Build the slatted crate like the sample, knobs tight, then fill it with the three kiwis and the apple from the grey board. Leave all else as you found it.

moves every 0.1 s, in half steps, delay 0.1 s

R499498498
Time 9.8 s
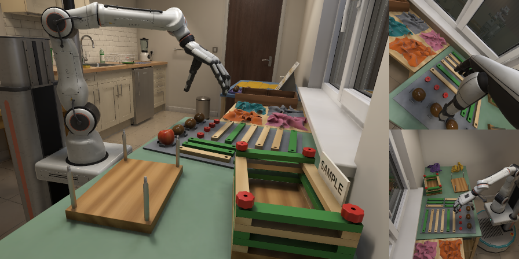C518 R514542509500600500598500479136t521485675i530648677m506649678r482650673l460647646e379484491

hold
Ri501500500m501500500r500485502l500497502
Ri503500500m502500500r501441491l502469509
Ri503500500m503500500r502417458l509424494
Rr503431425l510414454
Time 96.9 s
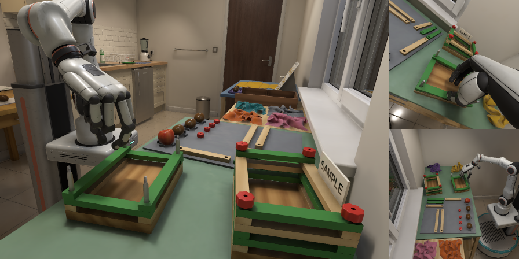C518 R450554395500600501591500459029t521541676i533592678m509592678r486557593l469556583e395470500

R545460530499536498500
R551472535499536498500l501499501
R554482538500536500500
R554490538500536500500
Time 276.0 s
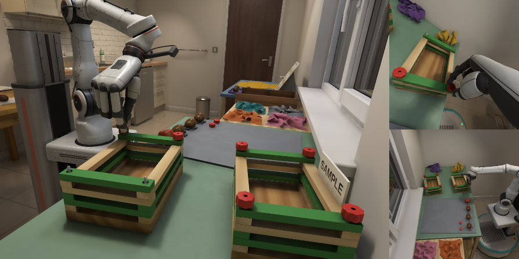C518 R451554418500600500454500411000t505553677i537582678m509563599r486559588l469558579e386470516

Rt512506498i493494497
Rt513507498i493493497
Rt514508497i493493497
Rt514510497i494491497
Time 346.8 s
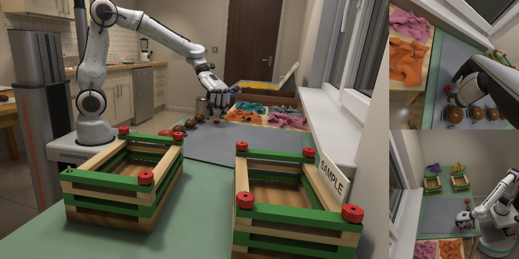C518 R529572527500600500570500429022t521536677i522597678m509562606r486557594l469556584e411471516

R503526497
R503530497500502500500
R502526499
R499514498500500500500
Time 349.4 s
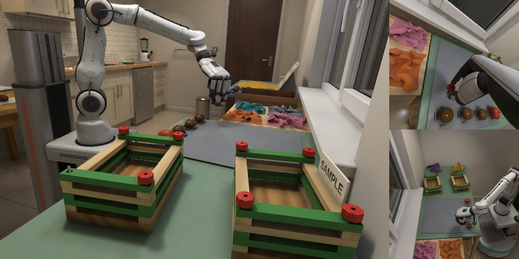C518 R529555526500600500569500428009t521544677i522587678m509562594r486558583l470558575e406471514

R455454417m500501497r499501497l500501498
R449480404500498500500
R446494398m500502498r500502499l500500499
R446498401
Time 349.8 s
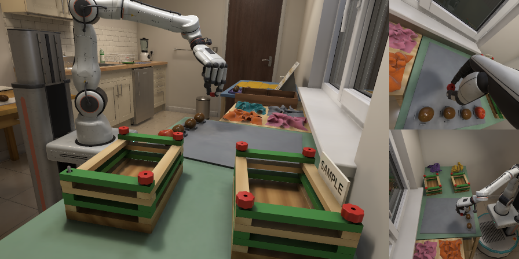C518 R521544510500600500570500429009t521544677i522587678m509563590r486559580l469560573e393469510

R447498403
R447498403
R446498401497500500500
R446498401
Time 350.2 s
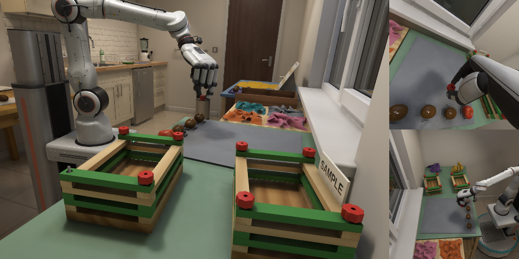C518 R509544489500600501570501429010t521544677i522587678m509564589r486560580l469559572e379470510

R447500403497498503500
R446500401
R447500403
R447498403
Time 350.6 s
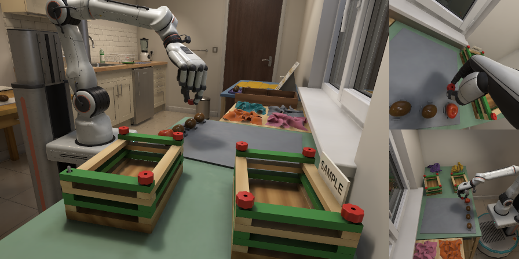C518 R498544468499600501572501430010t521544677i522587678m509564589r486560580l469559572e372472516

R447498403497500500500
R448500400
R447500403
R447500403
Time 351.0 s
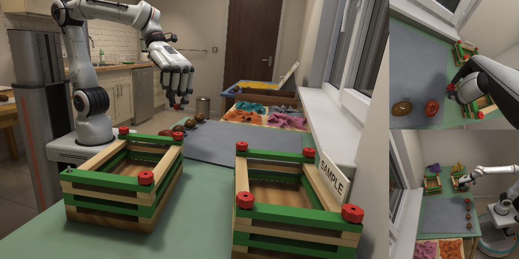C518 R486544446500600501572501431010t521544677i522587678m509564589r486560580l469559572e374472523

R447500403
R448500400497500500500
R447500403498498501500
R447498403
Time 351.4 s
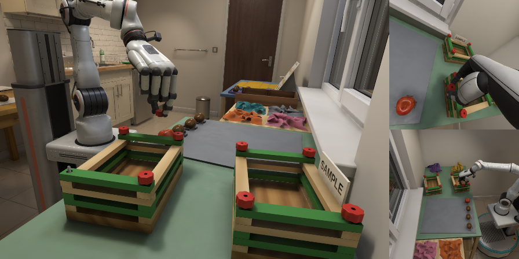C518 R475544425501600501572500431010t521544677i522587678m509564589r486560580l469559572e382471523

R447500403
R447500403
R447500403
R449500404497500500500
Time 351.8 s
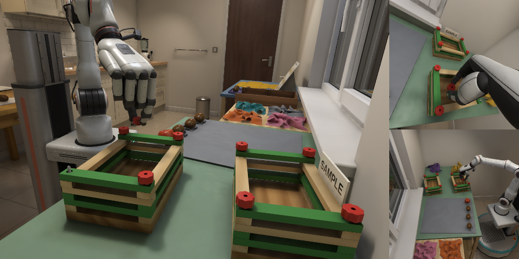C518 R463544404500600501573501432010t521544677i522587678m509564589r486560580l469559572e390469514

R449500404
R449500404
R449500404497500503500
R450500406498498501500
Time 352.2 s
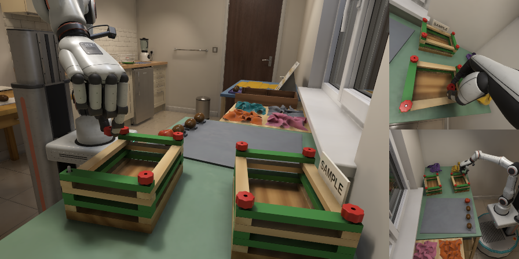C518 R452544382500600501573500432010t521544677i522587678m509564589r486560580l469559572e395470499

R451502410
R457506423497500500500
R469510442
R481512466
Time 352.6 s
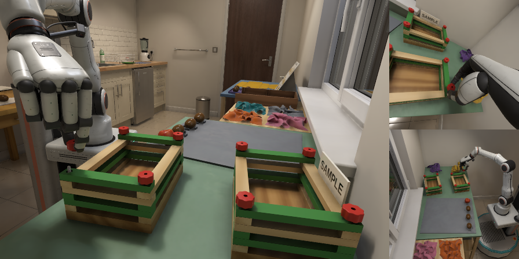C518 R441545363500600501574501433010t521544677i522587678m509564589r486560580l469559572e397474483

R491510484
R497504497
hold
hold
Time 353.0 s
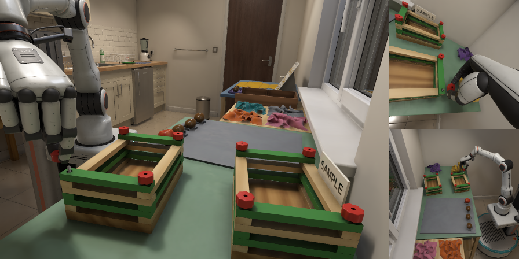C518 R438547358500600500574500433010t521544677i522587678m509564589r486560580l469559572e396475478

hold
Rt502513496i502488497r499501499
hold
hold
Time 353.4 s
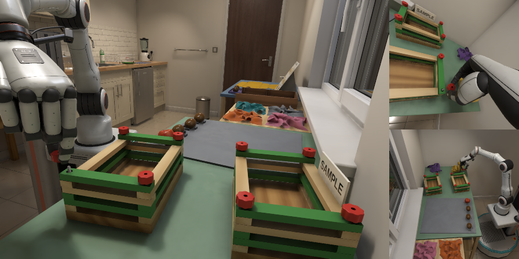C518 R438547358500600500574500433010t521544677i522587678m509564589r486561580l469559572e396475478

hold
hold
R502498506
hold
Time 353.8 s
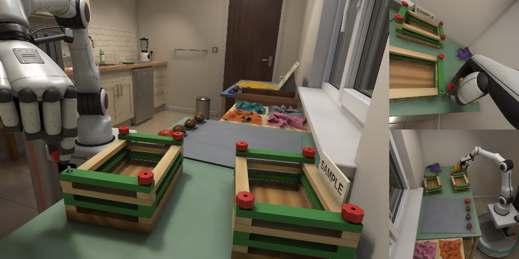C518 R438547358500600500574500433010t522545676i522588679m509564589r485561579l469559572e396475478

hold
hold
R500498506
R499502508
R501504510
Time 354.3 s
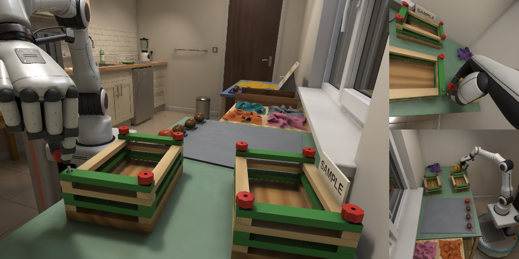C518 R439547358500600500574500433010t522545676i522588679m509564589r485561579l469559572e396475479

R502504511
R502504511
R502504511
R502504511
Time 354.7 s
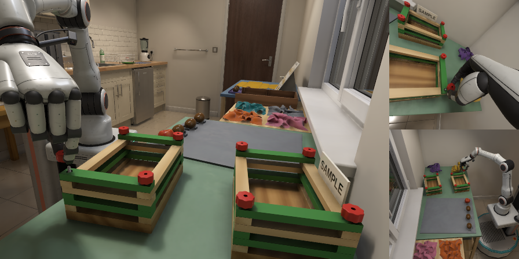C518 R439549360500600500574500433010t522545676i522588679m509564589r485561579l469559572e396474481

R502504511
R502504511
R502504506
R501506502501500502500
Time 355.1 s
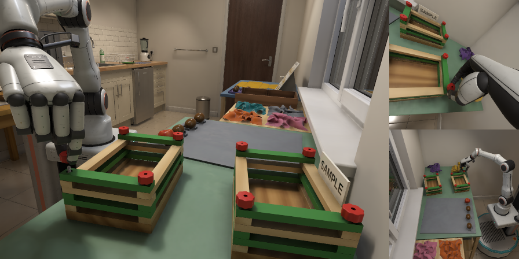C518 R439550362500600500574500433010t522545676i522588679m509564589r485561579l469559572e396474483

R502506499
R500504497
R500502497
R500502497
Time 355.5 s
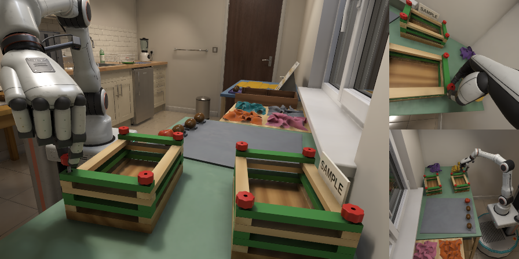C518 R440551362499600501574501433010t522545676i522588679m509564589r485561579l469559572e397474482

R500504500
R500504503
R500504503
R500508503
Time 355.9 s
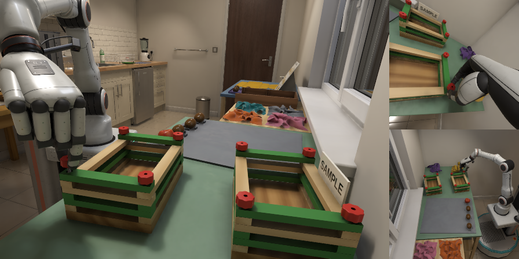C518 R440552361499600500574501433009t522545676i522588679m509564589r485561579l469559572e397474481

R500498503
hold
Ri502486496
hold
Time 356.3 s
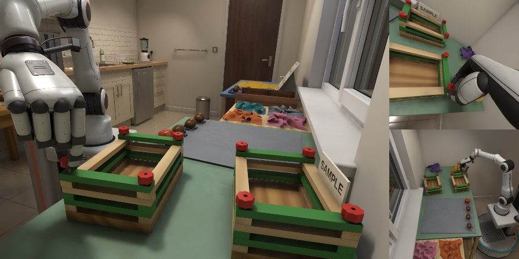C518 R440552361499600500574501433009t522545676i522588679m509564589r485561579l469559572e397474481

hold
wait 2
R500496503
R500496503500500497500
R498496501
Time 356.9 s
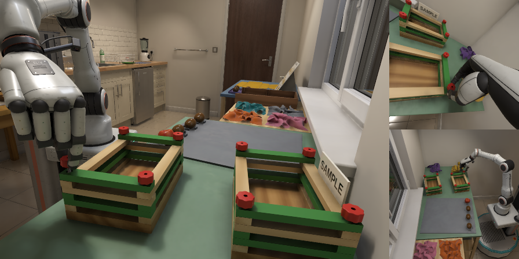C518 R440552362499600500574501433009t522545676i522588679m509564589r485561579l469559572e397474481

R497498500
hold
R498502501
R498504501
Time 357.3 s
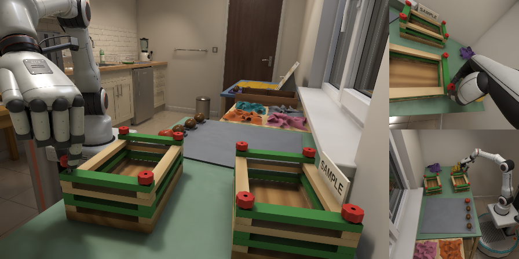C518 R439552361501600501574500433009t522545676i522588679m509564589r485561579l469559572e396474481

R500506503
R500510503
R501498502
hold
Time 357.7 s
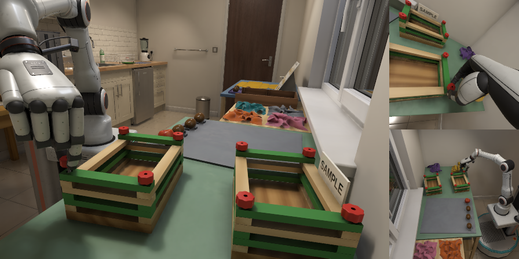C518 R439552361501600500574499432009t522545676i522587679m509564589r485561579l469559572e396474481

hold
hold
hold
hold
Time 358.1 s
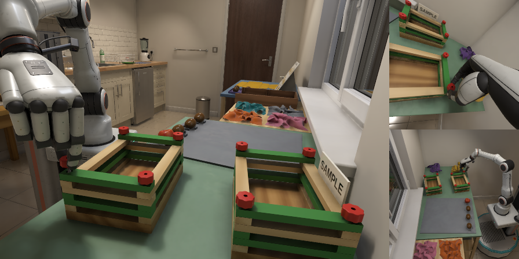C518 R439552361501600500574500433010t522545676i522587679m509564589r485561579l469559572e396474481

hold
R500500503
R500502503
R500504503
hold
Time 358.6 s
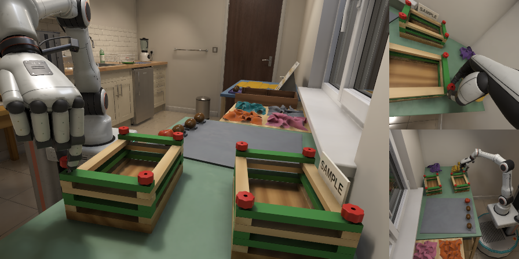C518 R439552361501600500574500433010t522545676i522587679m509564589r485561579l469559572e396474481

hold
R500500503
R500500503
R500502503
R500504503
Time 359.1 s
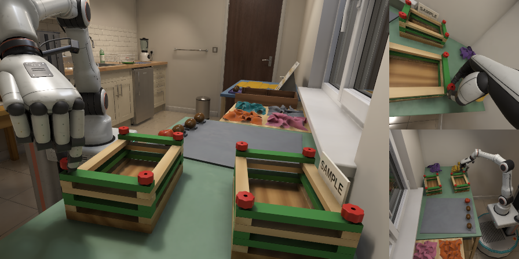C518 R439553361501600500574500433010t522545676i522588679m509564589r485561579l469559572e396474481

hold
R500502503
R500502503
R500502503
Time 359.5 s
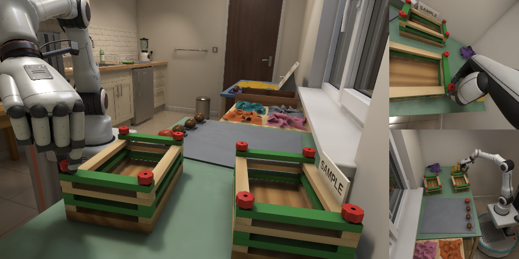C518 R439554361501600500574500432010t521545676i522588679m509564589r485561579l469559572e396474481

R500504503
hold
hold
R500502503
R500500503
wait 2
R498502501
hold
R498504501
hold
R500502503
R500500506
hold
R501498502
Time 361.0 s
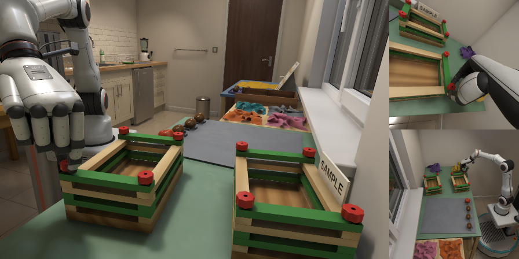C518 R439554361501600500574500432009t521545676i522588679m509564589r485561579l469559572e396474481

hold
R501500504
R500502503
hold
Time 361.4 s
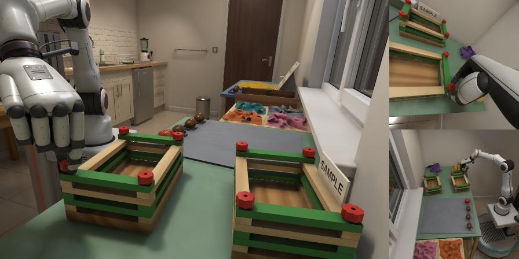C518 R439554361501600500574500432010t521545676i522588679m509564589r485561579l469559572e396474481

R500504503
R503504503
R503500500
R500500500
R500500503
R498502504
